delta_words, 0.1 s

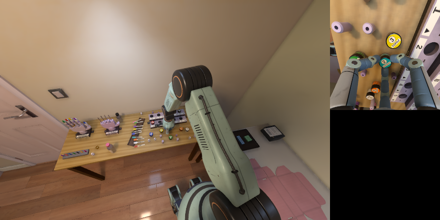R 24 788 444, 0 100 0, 14 0 99, 24, tips 0 -20 146, 18 10 146, -17 10 146. Base. Camera 1506, 0 77 63, 100 0 0

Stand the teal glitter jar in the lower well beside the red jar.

R left 2 up 12 away 2 tipaway 1 close 15t500508497i489494495m511494495 B500500500
